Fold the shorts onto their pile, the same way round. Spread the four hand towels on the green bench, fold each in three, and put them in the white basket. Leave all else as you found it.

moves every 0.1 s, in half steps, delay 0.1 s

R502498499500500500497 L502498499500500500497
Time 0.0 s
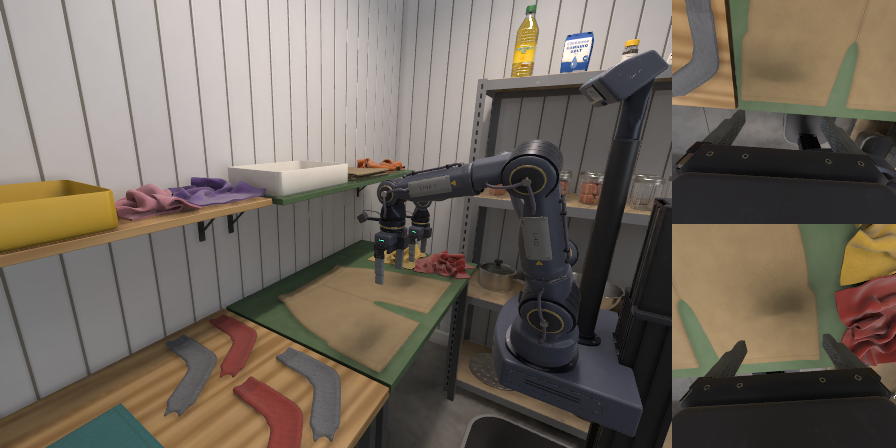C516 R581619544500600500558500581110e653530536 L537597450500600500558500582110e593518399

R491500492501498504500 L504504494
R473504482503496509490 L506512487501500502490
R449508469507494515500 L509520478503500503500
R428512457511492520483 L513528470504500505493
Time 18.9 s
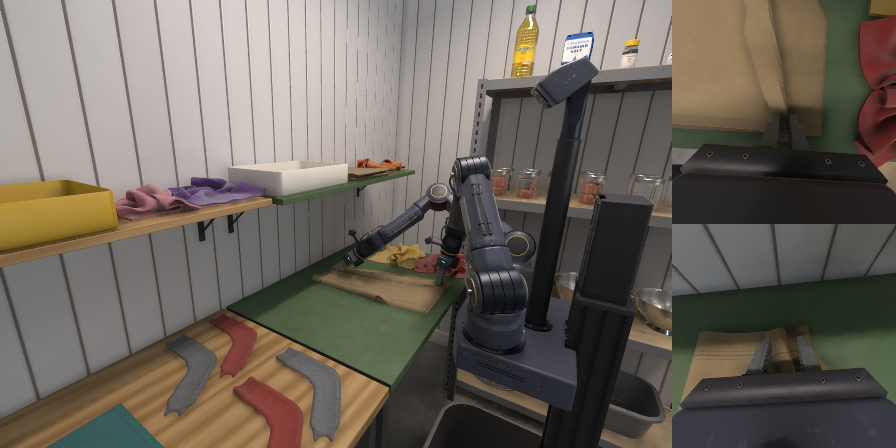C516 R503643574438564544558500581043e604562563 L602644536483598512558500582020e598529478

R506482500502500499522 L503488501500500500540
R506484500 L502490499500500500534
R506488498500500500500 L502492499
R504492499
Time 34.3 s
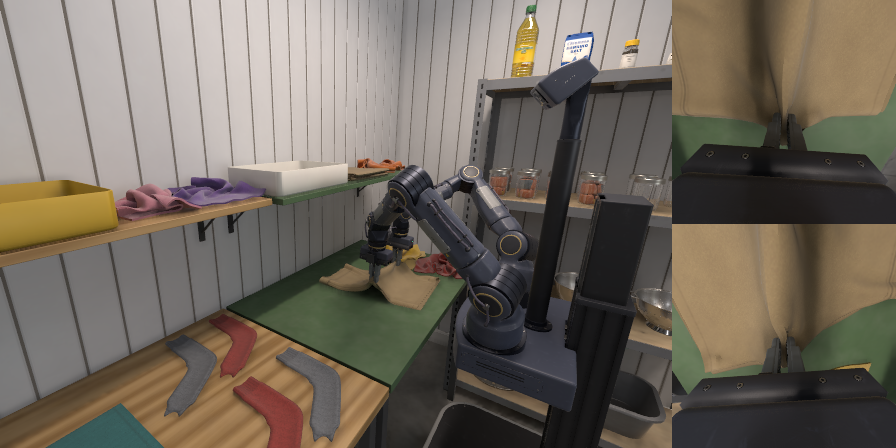C516 R564630558494600504419493558008e640542571 L535630518494600504581507442009e550532447

R505428496508500512500e536466482 L504428494508500512500
R507428496508500512500e538464476 L505426496508500512500
R507430496508500512500e535468473 L506430494508500510500
R505428496510500511500 L504428494508500510500
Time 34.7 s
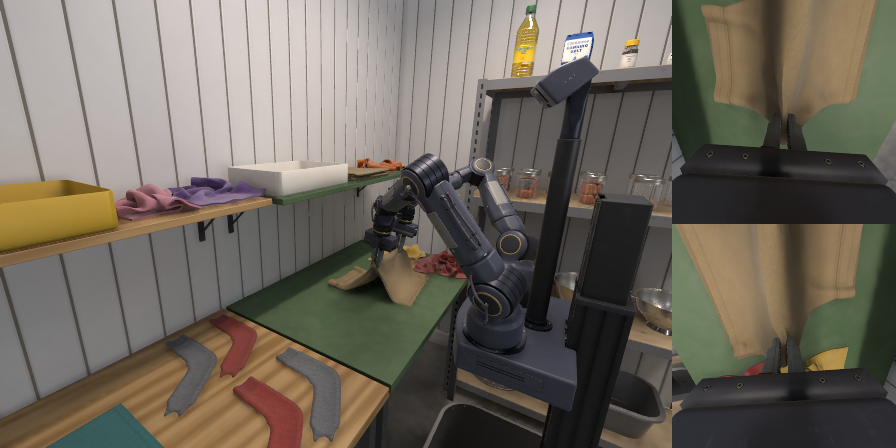C516 R565617558487599509420484558008e646536567 L536617518487599509580516442009e555527442

R505426496510500511500 L505428496508500512500
R505428496508500512500 L505428496509500514500
R505428496509500514500 L505428496509500514500
R505426496511500515500 L503426497510500516500
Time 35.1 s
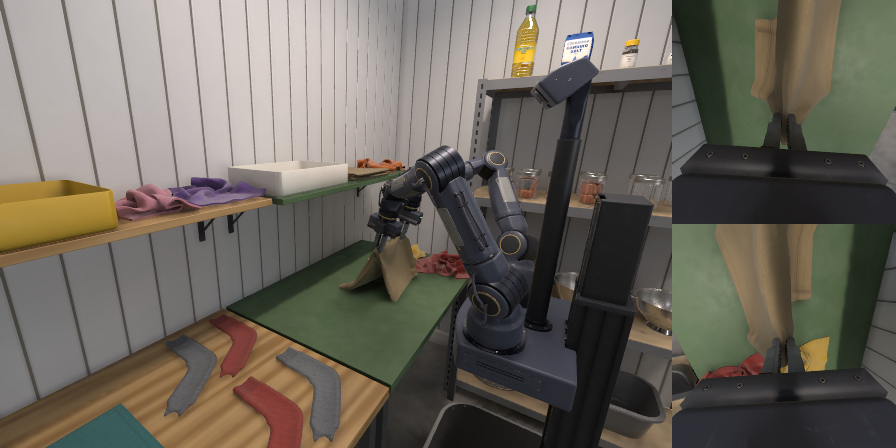C516 R565602557478596515422474556008e654530561 L537603517479596515578526444009e562522434

R505424496513500514500 L503424495511500515500
R503426497511500515500 L503424495511500515500
R503426497511500515500 L503424497512500517500
R504426499511500515500 L503426497510500518500
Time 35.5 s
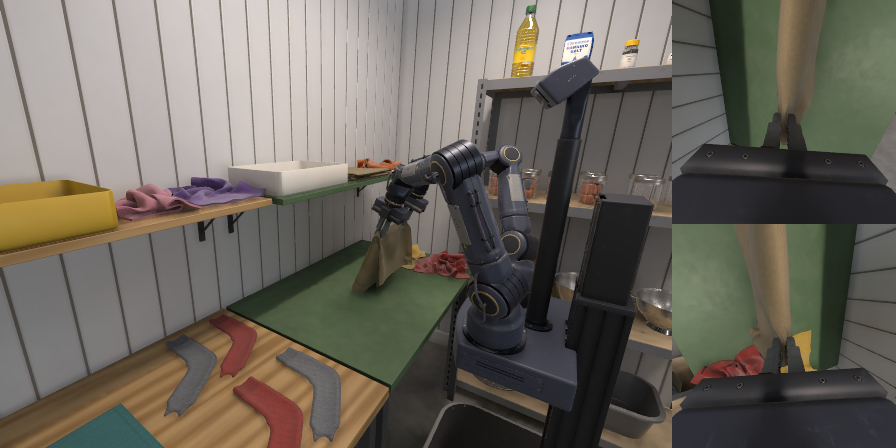C516 R566585557467591524426460553008e664523551 L538585517467592523574540446008e569518426

R504438499511500513500 L503440497509500514500
R503454497508500510500 L501456497507498508500
R502478499 L502478499
R500492500 L502492499501500502500
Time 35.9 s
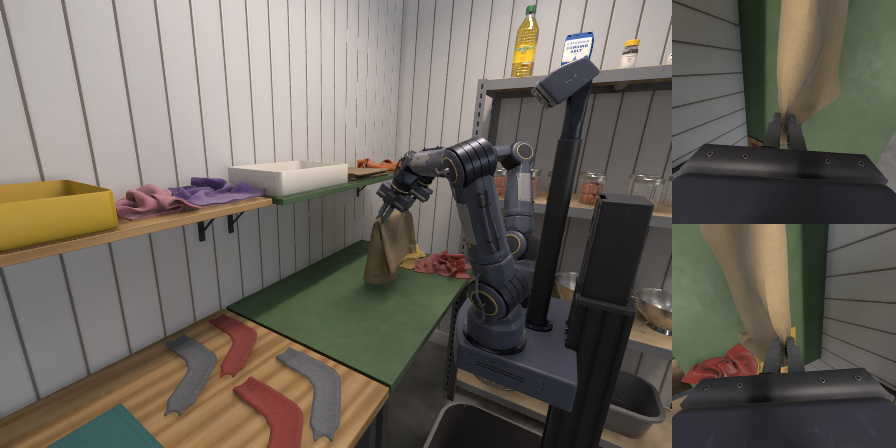C516 R566575556460587529429451551008e668520546 L538575516460587528571549449008e572517423

hold
L501498497
hold
hold
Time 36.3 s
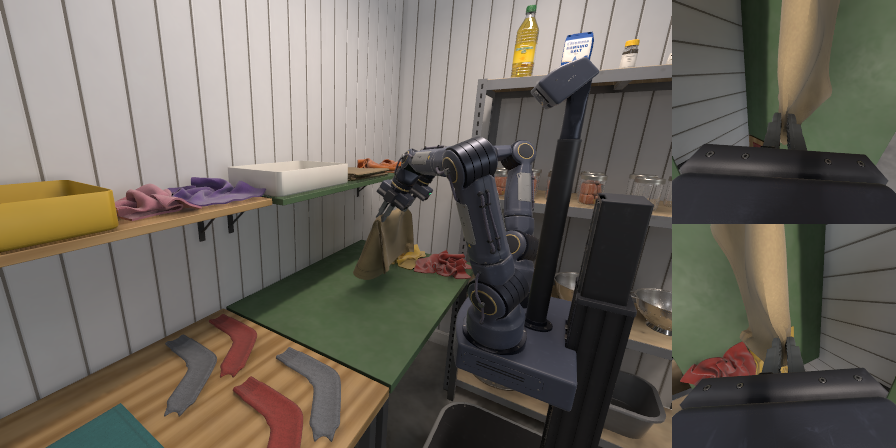C516 R566574557460587529429451550008e668520546 L538574517460587528571549449008e572517422

hold
hold
hold
hold
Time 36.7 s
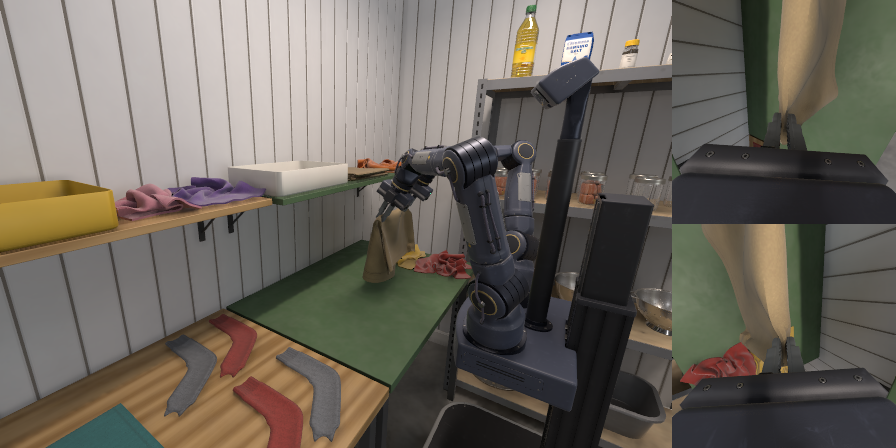C516 R566574557460587529429451550008e668520545 L538574517460587528571549449008e572517422

hold
hold
hold
hold
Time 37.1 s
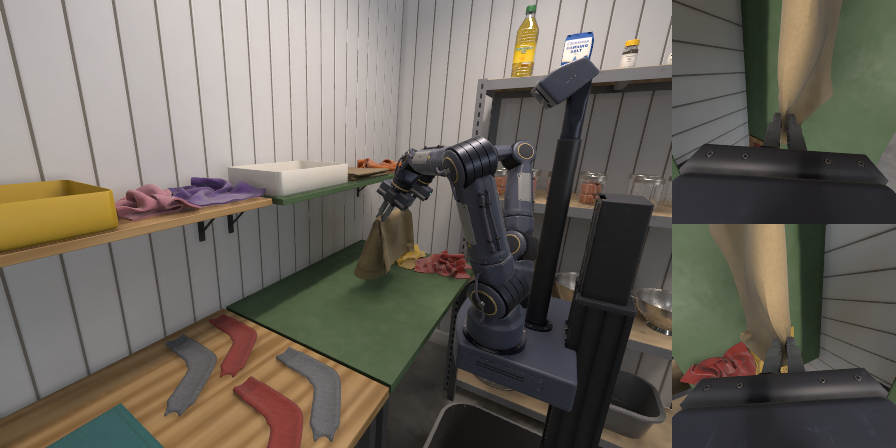C516 R566574557460587529429451550008e668520545 L538574517460587528571549449008e572517422

R504494499 L501494497
R504484499e501490504 L501484497e497488499
R502470499e500474506 L501470497e497472499
R502458499e499460504 L501458497e498458501
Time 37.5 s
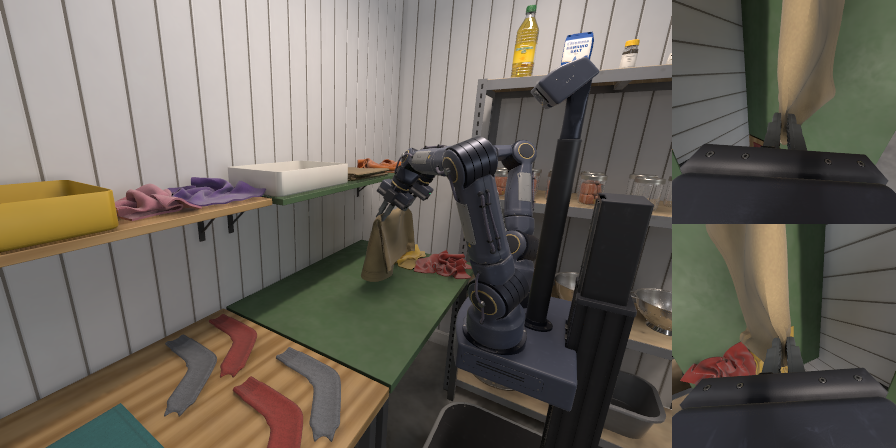C516 R566572556460587529429450550008e668518546 L538572516460587528571549449008e572515422

R501448497e500456500 L501450497e500456500
R502442499e500456500 L501442497501500502500e502456499
R502446499e500456500 L502446499e502456499
R502454499e500456500 L502452499e500456500
